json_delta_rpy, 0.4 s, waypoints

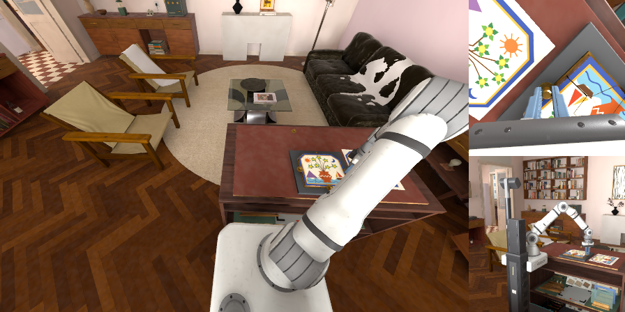R 459 -393 877, 0 0 -100, -74 67 0, 16. Base. Head 3 52. Camera -1 154 1530, 62 3 -78, 5 -100 0

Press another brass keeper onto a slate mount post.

{"arm": {"position": {"x": 0.2, "y": -0.1, "z": 1.7}, "rotation": {"roll": -0.2, "pitch": 0.3, "yaw": -0.5}, "grip": 0.28}, "base": {"forward": -0.1, "left": 0.0, "turn_left": 0.0}, "head": {"pan": 0.0, "tilt": -0.6}}
